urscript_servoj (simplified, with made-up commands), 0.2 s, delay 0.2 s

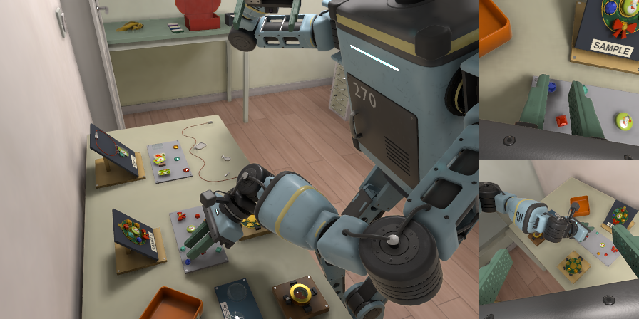R joints 91 48 -22 141 -85 83 31, 350 -124 1253, 43 73 -53, 85 -52 -2, 110. L joints 82 27 -90 99 16 -73 -94, 578 90 842, 72 0 -69, 1 -100 1, 23. Torso joints 455. Camera 625 614 1429, -24 -79 -56, -96 29 0
right: servoj([1.5932, 0.8378, -0.3785, 2.4538, -1.4833, 1.4450, 0.5356])
right: rq_move(0)
left: servoj([1.4319, 0.4637, -1.5675, 1.7267, 0.2802, -1.2724, -1.6452])
left: rq_move(202)
set_torso([0.455])

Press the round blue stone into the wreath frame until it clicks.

left: servoj([1.4224, 0.4482, -1.5617, 1.6675, 0.2664, -1.2582, -1.6277])
